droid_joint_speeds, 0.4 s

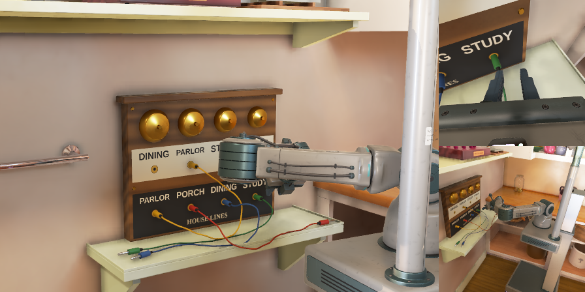R joints -63 87 -82 124 142 54 108, 640 3 101, 79 -14 -60, -18 -98 0, 26. Torso joints 541. Base. Camera -910 963 551, 88 -44 -17, -45 -89 0

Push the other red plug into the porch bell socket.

[-0.06, -0.47, 0.41, -0.08, -0.65, -1.36, 0.97, 0.76, 0.002, 0.000, 0.000, 0.000]
